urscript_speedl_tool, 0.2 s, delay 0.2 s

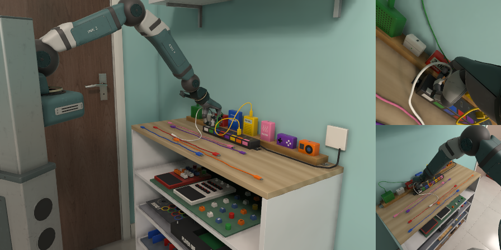R 112 342 1384, 5 100 7, 85 -8 51, 4, tips 17 33 106, 19 60 108, 6 45 63. Base. Camera 376, 0 24 97, 100 -1 0

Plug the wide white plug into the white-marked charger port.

speedl(in_tool([0.002, 0.000, -0.029, 0.00, 0.00, 0.00]), a=5)
rq_move(255)
set_thumb([0.000, 0.000, 0.000])
set_index([0.000, 0.000, 0.000])
set_middle([0.000, 0.000, 0.000])
set_base([0.000, 0.000, 0.00])
